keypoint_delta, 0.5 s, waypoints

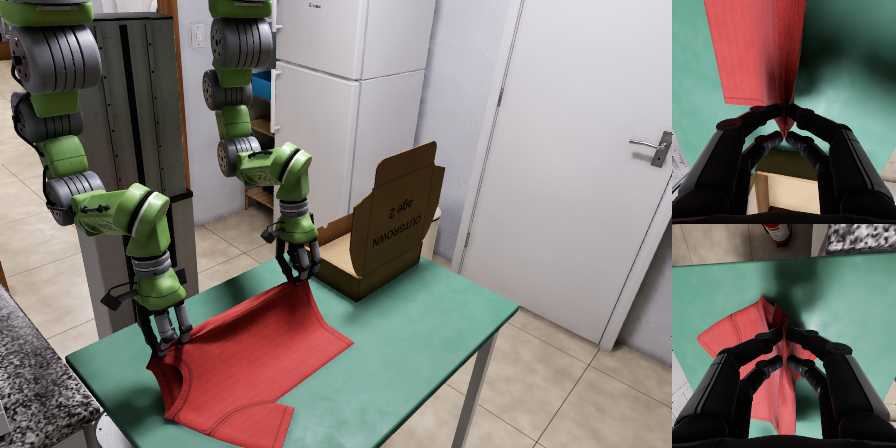R -253 637 679, 12 99 -12, -72 17 67, 1, tips 18 -7 146, 18 9 146, -18 10 147, -18 -8 147. L -33 637 917, 12 99 -11, -72 17 67, 2, tips 19 9 147, 18 -9 147, -18 -8 147, -18 9 147. Base. Camera 747, 4 48 88, 100 -7 0

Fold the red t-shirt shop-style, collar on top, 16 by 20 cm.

R502468498510495491517496485t500515492i500477488m500476487r500525487 L502467498517497484510496490t500483492i500524487m500525486r500476487 B500500500
